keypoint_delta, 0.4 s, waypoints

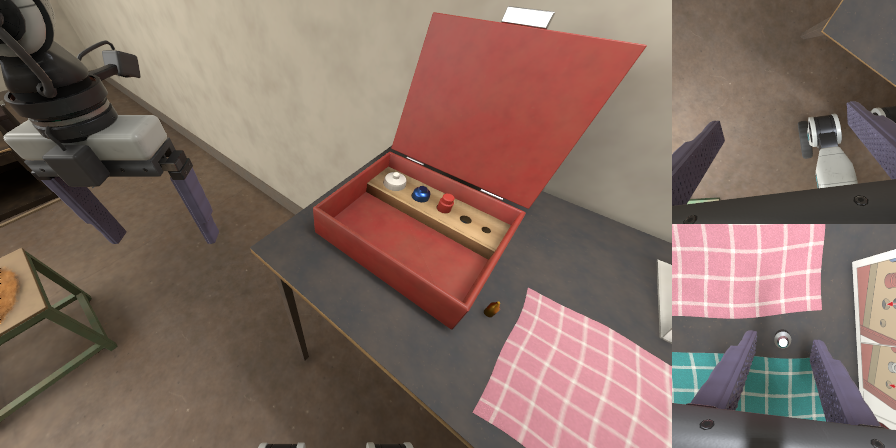R 530 352 14, -11 98 14, 79 0 61, 56. L -251 296 250, 0 100 0, 100 0 0, 128. Head 0 48. Camera 444, 0 74 67, 100 0 0

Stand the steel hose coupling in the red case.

R500506500510500507491500492 L501500500500500501500499498
